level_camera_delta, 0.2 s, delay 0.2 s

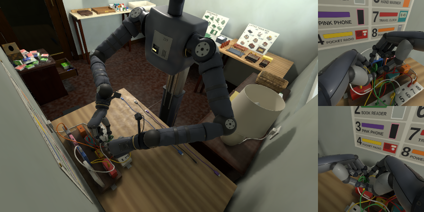R -168 619 361, 40 78 -48, -56 -21 -80, 13, tips 15 27 124, 15 67 126, 6 43 74, -10 41 66, -21 39 60. L -150 641 353, -52 74 43, 78 20 59, 0, tips 15 -40 124, 15 -61 125, 7 -44 67, -10 -42 60, -21 -41 54. Base. Camera 856, 9 72 69, 99 -12 0

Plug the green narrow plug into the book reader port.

R474494531502505500499t500500500i500500500m500499499r500500500l501500500 L500500500500500500501t499498500i501504499m500500500r500501499l500500500 B500500500
